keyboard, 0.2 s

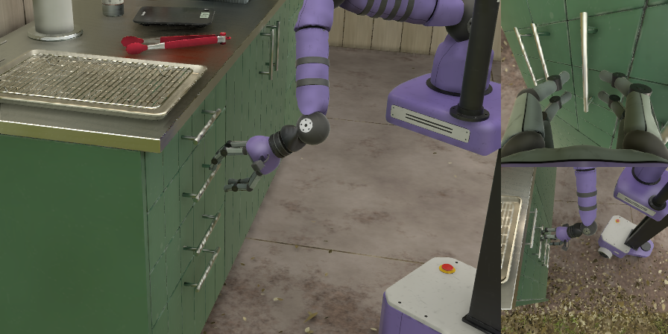R -45 810 1619, -80 57 20, -56 -82 13, 44, tips 18 -30 147, 18 30 147, -18 30 147, -18 -30 147. Camera 1495, 1 44 90, 100 -2 0

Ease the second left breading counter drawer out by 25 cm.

> a22 f15 w5 x10 thumb 0 4 0 index 0 -4 0 middle 0 -4 0 ring 0 4 0
